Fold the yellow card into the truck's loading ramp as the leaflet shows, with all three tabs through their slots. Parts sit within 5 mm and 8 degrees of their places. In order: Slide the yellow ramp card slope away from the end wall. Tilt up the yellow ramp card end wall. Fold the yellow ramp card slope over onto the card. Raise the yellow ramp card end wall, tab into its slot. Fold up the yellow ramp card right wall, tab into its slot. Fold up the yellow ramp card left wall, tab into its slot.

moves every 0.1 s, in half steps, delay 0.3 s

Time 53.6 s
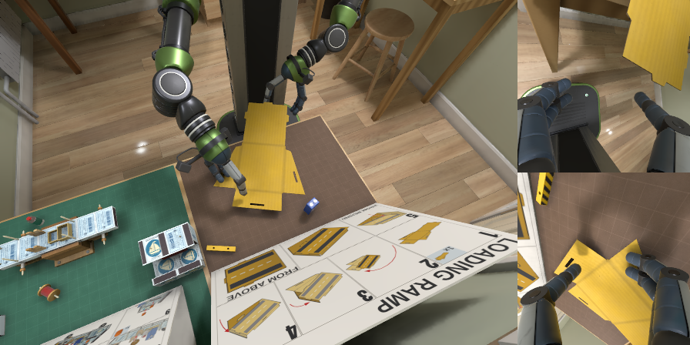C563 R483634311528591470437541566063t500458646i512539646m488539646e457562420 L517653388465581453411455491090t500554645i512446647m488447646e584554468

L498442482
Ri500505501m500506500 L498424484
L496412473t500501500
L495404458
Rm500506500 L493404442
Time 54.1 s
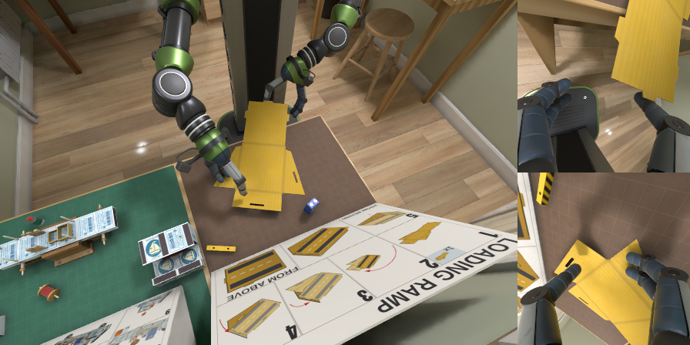C563 R483634311528591470437541566064t500458646i512540647m488539647e457562420 L517648383464581453411455491090t500553645i512446647m488447646e581555469

Ri500505500m500506500 L494408431
L492414420498502499500
Ri500506500m500506500 L493420411499508497500
L491428402503512495500
Rm500507501 L494440395513516492500i500501500
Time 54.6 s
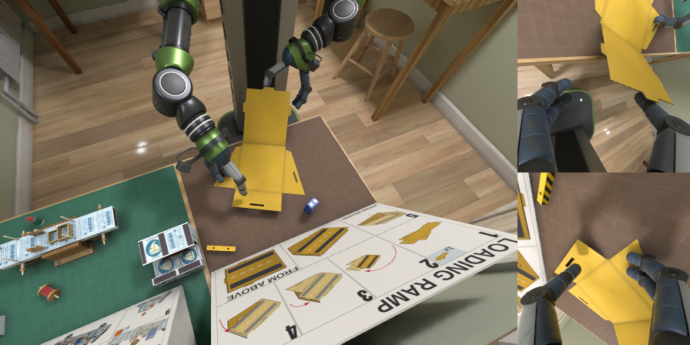C563 R483634311528591470437541566064t500458646i512540647m488540646e457562420 L515629373464581453411455491090t500554645i512446647m488447646e579553473

L493454389521516490500
Ri500506501 L494470383527516489500t500501501
L493488382528516490500
L492508383530518491500
L492528391531518494500
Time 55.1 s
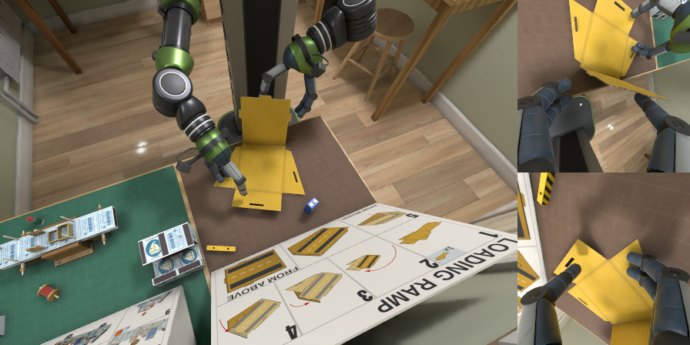C563 R483634311529591470437541566065t500458646i512540646m488541646e457562420 L514614352464584460409459497090t500554645i512447647m488447646e570559457

L490546400528518497500
L492556412526516501500t500499499
L493562428523514501500
Ri500506501 L495562443521512502500
L496558459516508501500
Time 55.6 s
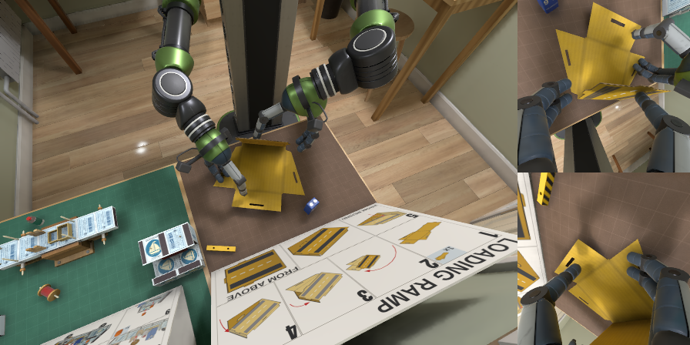C563 R483634311528591470437541566065t500458646i512541647m488541647e457562420 L512617328465592485406465501091t500555646i512447647m488447646e562561421

R501504503 L497550472
R501498503i500507500 L500542483503500502500
R501492503 L499532490
R499484504i500506500m500506500 L501522496
R500482486500488500500 L500518500
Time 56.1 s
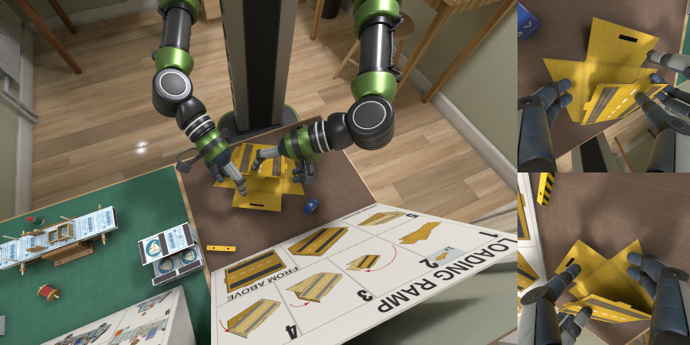C563 R483634311528591470437541566065t500458646i512541647m488541647e457562420 L510630316463593501407463504090t500554645i512447647m488447646e559553394

R502486451506468506500i500496500m500497500 Li500497500
R505494417509452511500i500495500m500495500 Lm500498501
R510504403510442514500i500495500m500494500 Li500496500m500497501
R523510405509438516500i500497500 Li500495500
R538512415508438517500 Li500494500
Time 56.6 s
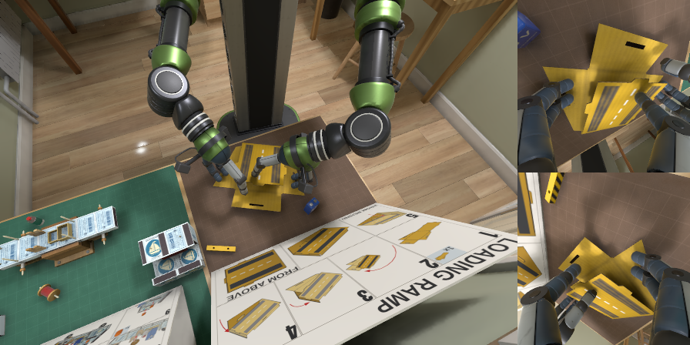C563 R484631309530592473432540561071t500458646i512546647m488547647e457562416 L511633314464593501407464503087t500554645i512450646m488449646e558550389

R539506435507450514500 Li500493501m500496502
R527502463504470508500 Lm500495502
Li500492501
Li500491500m500494501
hold
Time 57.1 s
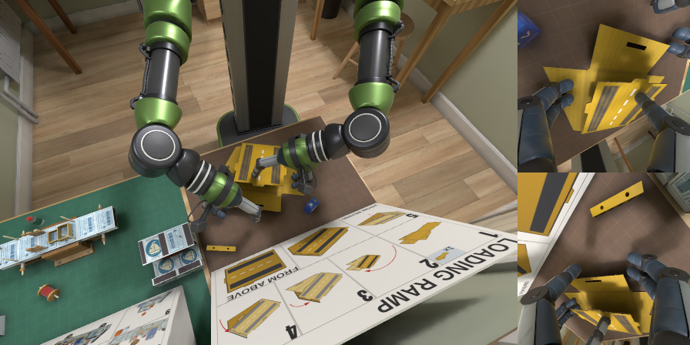C563 R489633290527596491408528528066t500458646i512542647m488541647e457558382 L511633314465594502406465502087t500554645i512450646m488449646e558550390

Li500490499
Lm500494500
Li500490499m500493500
R510500499 Li500489499
R527500496 L498516503498502503500
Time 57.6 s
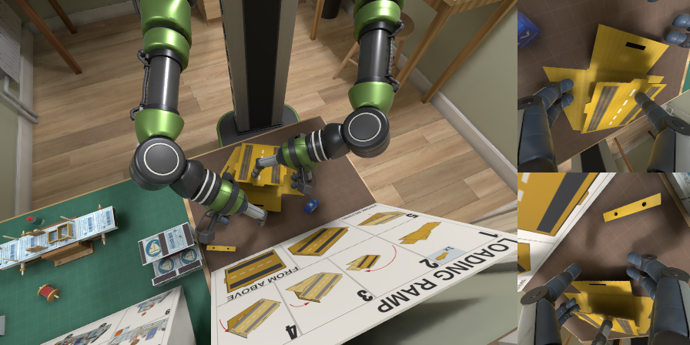C563 R490633288526596494406527523066t500458646i512541647m488541647e458557377 L510633314465594502406465502088t500554645i512450647m488448647e558550390

R534500499500502500500 Li500488499m500493501
R525496505
R512490515499502497500 Lm500493501
R505480518497500493500 Li500488499
R501474520496500488500
R499470523496500485500
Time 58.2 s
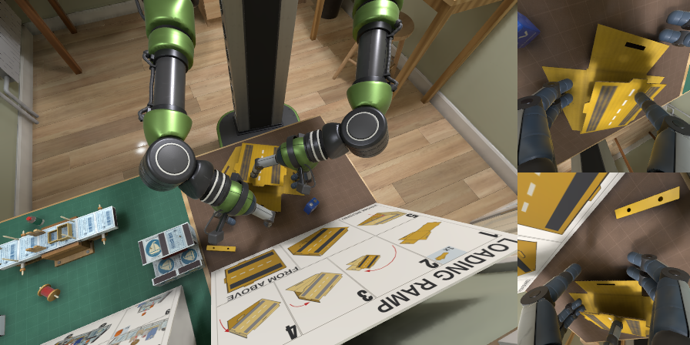C563 R495633288526596494407527524066t500458646i512541647m488541647e459557378 L510633314466594501406466502089t500554645i512448647m488448647e557551390

R498470528497500483500 Lm500493500
R500472532498500484500
R501478534497500486500
R503482536498500489500m500501499
R503488536
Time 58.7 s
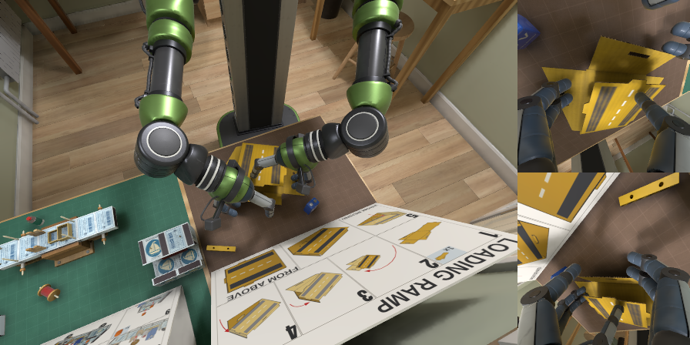C563 R495627292534594491409535523065t500458646i512541647m488540647e458559385 L510633314466594501406466502090t500554645i512447647m488447647e557550390

R504492534
R503496528m500502500
R503500524 Lm500493499
R502500516
R502502511
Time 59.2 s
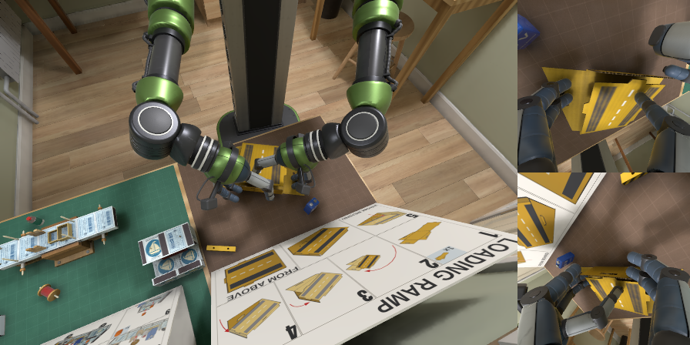C563 R496623300540591490412541522065t500458646i512541647m488540646e457561393 L510633314466594501406466502090t500554645i512447647m488447647e557550390

R494502506500508500500m500502501 Li500490499
R479504498498520499500
R463506494497532501500m500503501
R450508495497542501500
R442510497496550502500m500504500
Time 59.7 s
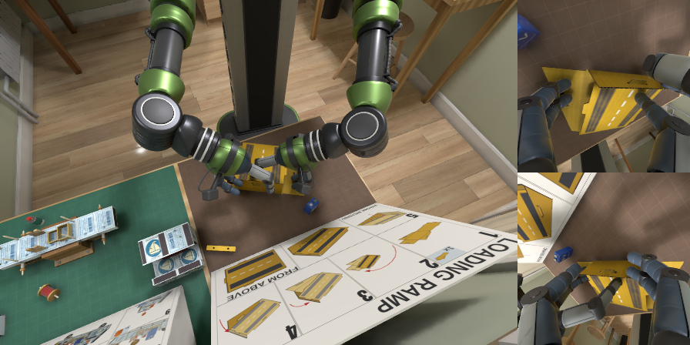C563 R496623303540591489412542523065t500458646i512541647m488540646e457562397 L510633314466594501406466502090t500554645i512447646m488447646e557551390

R436512502493556503500m500501500 Lm500494500
R431514509492560504500m500499500 Lt500500501i500491499
R431516516494562506500
R437520522495560504500
R446526526497556505500
